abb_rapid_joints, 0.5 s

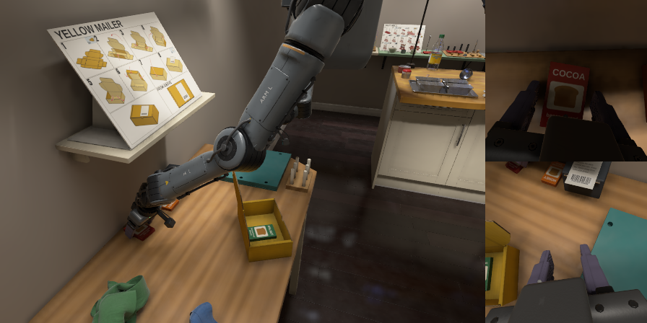R joints -16 42 -73 120 52 -36 11, 224 -114 991, 63 21 -75, 33 -94 2, 40. L joints 26 14 -43 44 -20 -23 31, 571 156 843, 45 -23 -86, -45 -89 0, 75. Torso joints 764. Base. Camera 147 919 1569, 8 -86 -51, -100 -9 0
T_ROB_R: MoveAbsJ [-15.8,42.4,-73.3,120.1,51.5,-36.5,10.8], vmax, fine, tool0;
T_ROB_R: g_MoveTo 40.1;
T_ROB_L: MoveAbsJ [26.2,13.9,-43.2,44.3,-20.0,-22.7,30.7], vmax, fine, tool0;
T_ROB_L: g_MoveTo 74.6;
Set_torso [764.1];
Set_base [0.0,0.0,0.0];

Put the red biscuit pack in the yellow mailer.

T_ROB_R: MoveAbsJ [-15.8,42.4,-73.3,120.1,51.5,-36.5,10.9], vmax, fine, tool0;
T_ROB_L: MoveAbsJ [27.2,12.6,-43.4,41.1,-19.5,-21.3,30.0], vmax, fine, tool0;
Set_base [0.1,0.0,0.0];
